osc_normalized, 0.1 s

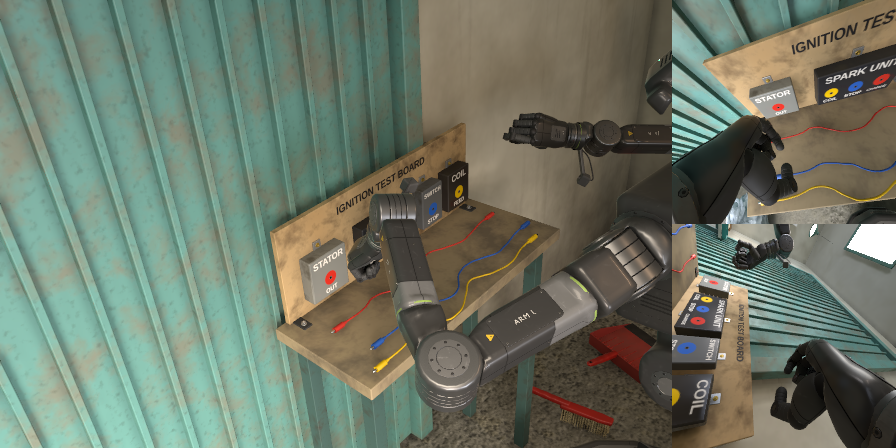R 537 -121 253, 94 30 -14, -20 84 51, 11, tips 18 28 106, 18 66 108, 6 44 74, -10 40 66, -21 39 60. L 451 364 148, -8 -32 -94, -93 -32 19, 11, tips 18 -28 107, 18 -65 108, 6 -44 74, -10 -40 66, -21 -39 60. Base. Camera -371 1053 925, 70 -50 -52, -63 -77 -10

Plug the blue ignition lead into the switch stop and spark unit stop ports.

[0.000, -0.008, -0.083, 0.040, 0.120, -0.064, 0.76, 0.000, 0.000, 0.000, 0.000, 0.000, 0.000, 0.000, 0.000, 0.000, 0.000, 0.000, 0.000, 0.000, 0.000, 0.000, -0.014, 0.019, -0.051, 0.093, 0.000, -0.016, 0.78, 0.000, 0.000, 0.000, 0.000, 0.000, 0.000, 0.000, 0.000, 0.000, 0.000, 0.000, 0.000, 0.000, 0.000, 0.000, 0.000, 0.000, 0.000]
